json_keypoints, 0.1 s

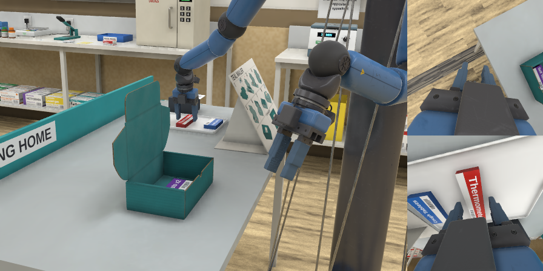R 87 -733 31, -15 -11 -98, 60 -80 0, 62. L 496 222 220, 46 -1 -89, -2 -100 0, 34. Base. Camera 1080 796 546, -55 -78 -31, -82 57 2
{"right": {"points": [105.1, -719.4, 148.7, 62.5, -699.7, 30.8, 111.4, -765.6, 30.7]}, "left": {"points": [440.2, 222.6, 326.7, 495.0, 194.4, 220.2, 496.0, 248.7, 220.2]}, "base": [0.0, 0.0, 0.000]}

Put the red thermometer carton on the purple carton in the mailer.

{"right": {"points": [105.0, -719.4, 148.2, 63.8, -701.4, 30.4, 110.2, -764.0, 30.3]}, "base": [0.2, 0.0, 0.000]}
